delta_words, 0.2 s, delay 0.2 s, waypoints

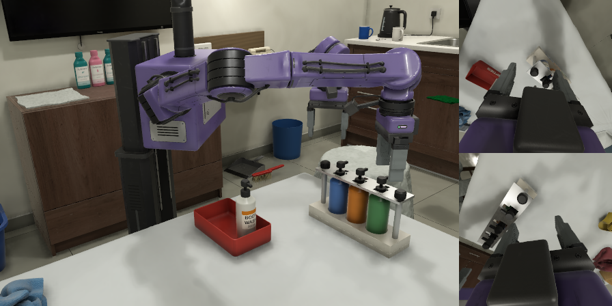R 335 367 835, 1 100 0, -4 0 -100, 77. L 255 368 1087, 0 100 -1, 94 -1 -34, 77. Base. Camera 594, -1 36 93, 100 3 0

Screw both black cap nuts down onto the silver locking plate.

R left 64 up 16 near 30 ccw 15 open 17 L right 14 up 17 away 66 ccw 15 tipleft 1 open 17 B500500500
